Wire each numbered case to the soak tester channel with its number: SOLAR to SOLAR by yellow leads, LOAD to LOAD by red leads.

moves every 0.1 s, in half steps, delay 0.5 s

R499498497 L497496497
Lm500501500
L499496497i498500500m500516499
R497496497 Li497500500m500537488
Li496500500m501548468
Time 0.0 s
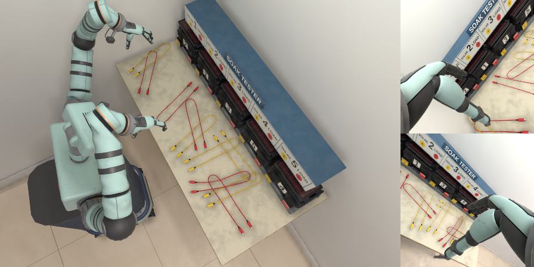C567 R461703334500600500594500534081t513490603i518589604m503590605e446695261 L443715435500600500406500466081t513510603i518411604m503410605e378727450

Lm502538463
Li498500500m502518471
hold
Lm500502494
Lm500500496
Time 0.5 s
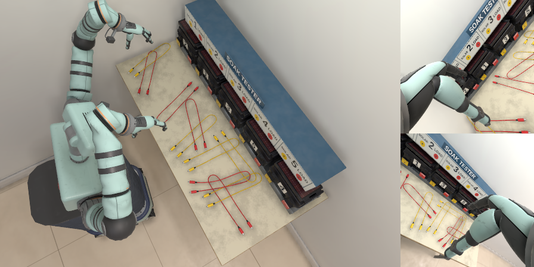C567 R461703334500600500594500534081t513490603i518589604m503590605e446695261 L443715435500600500406500466074t513510603i516411604m503436600e378727450

Rm500499500
Ri498500500m500484499
Ri496500500m500463488
Ri496500500m501452468
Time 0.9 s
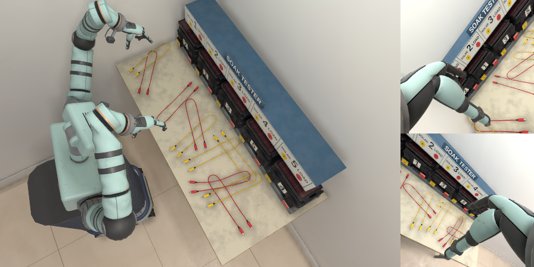C567 R461703334500600500594500534081t513490603i518589604m503590605e446695261 L443715435500600500406500466061t513510603i513411604m505463566e378727450

Ri497500500m502462463
Rm502482471
hold
Rm500498494
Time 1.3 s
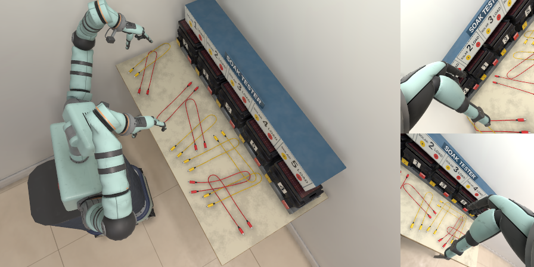C567 R461703334500600500594500534081t513490603i517589604m503581605e446695261 L443715435500600500406500466061t513511603i513411604m505463563e378727450

Rm500500496
Rt500506501i499495501 Lt500494501i500506501
Rt500509500i499490498 Lt500491500i499511498
Rt500511495i500488494e511506505 L497494497t500489495i500511495
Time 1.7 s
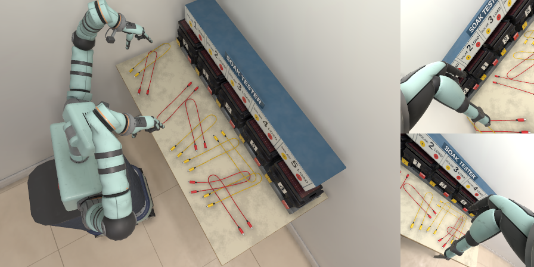C567 R461703334500600500594500534061t513490603i513589604m505537567e446695261 L443715435500600500406500466061t513511603i513411604m505463563e378727450

Rt500513488i500487487 Lt500487489i500512488
R499496497t500512487i500489488 Lt500488487i500511488
Rt500511490i500490492 Lt500489490i500510492
Rt501511495i501490497 Lt501489495i501510497
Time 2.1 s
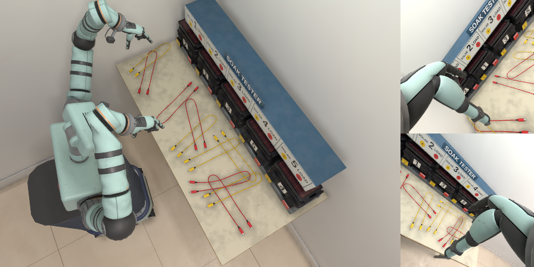C567 R461703334500600500594500534056t513492604i513586605m505537563e446695261 L443715435500600500406500466056t513508604i513415605m505463563e378727450

Rt501510498i501489500 Lt501490498i501510499
Rt501505499i501495500 Lt501495500i501505500
Rt500502500i501495500 Lt500498500i501505500
Ri500498500
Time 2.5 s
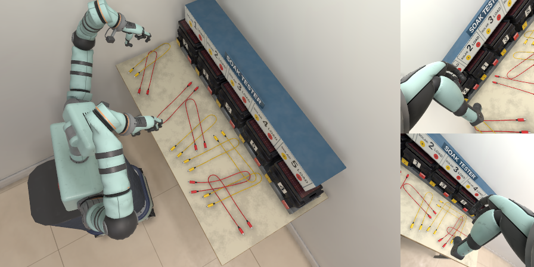C567 R461703334500600500594500534032t513508593i513569593m505537563e447695261 L443715435500600500406500466032t513492594i513431593m505463563e378727450

hold
Rt500503500 Lt500497500i500501500
Rt500501500
Rt500505499i501494498m500500498 Lt501496500
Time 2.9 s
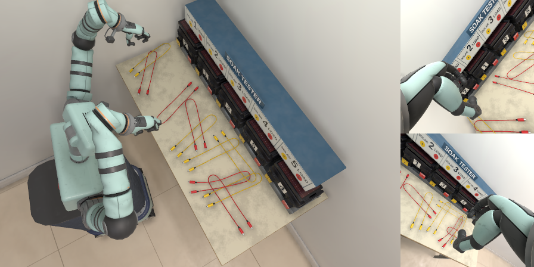C567 R461703334500600500594500534017t514518590i514559591m505537563e447695261 L442715435500600500406500466018t514482591i514441592m505463563e378727450

Rt500502500i500499500m500500499 Lt500497498i500505498m500500499
Rt501504499i501496499 Lt501499500i499500500
Rt501501501i500503501m500500501 Li500499500
Lt500500501
Ri499503501 Lm500500501
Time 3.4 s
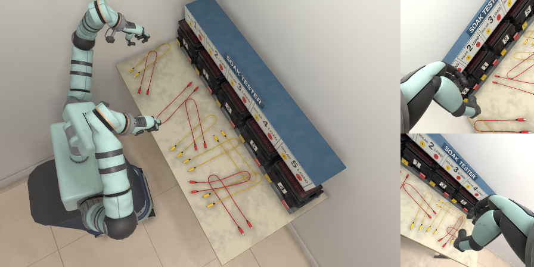C567 R461703334500600500594500534015t514519590i514557592m505537563e447695261 L442715435500600500406500466014t514480591i515443592m505463563e378727450

Rt500499500
hold
hold
R496496494 L498494495
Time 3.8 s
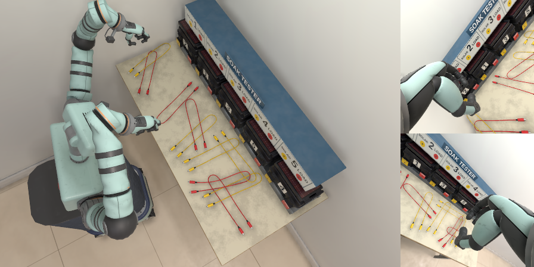C567 R461703334500600500594500534010t514523590i515554591m505537562e447695261 L442715435500600500406500466012t515478590i514444591m505463562e378727450

L496492494
R498496495
hold
hold
hold
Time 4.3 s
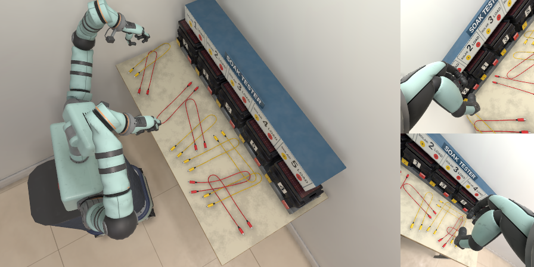C567 R461703334500600500594500534012t515522591i514557592m505537562e447695261 L442715435500600500406500466012t514478591i514443591m505463563e378727450

B506499503
B517496511
B531493519
B542491525
B549489529
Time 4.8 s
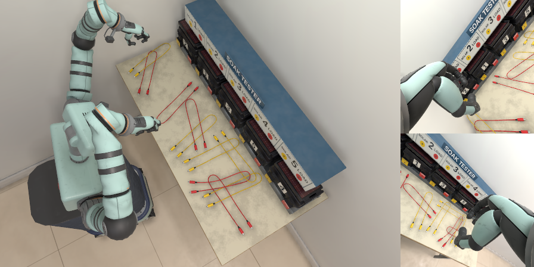C567 R461702334500600500594500534012t515522591i514557592m505537562e447695261 L442715435500600500406500466012t514478591i514443591m505463563e378726450

B551489531
B549490530
B542491526
B531493519
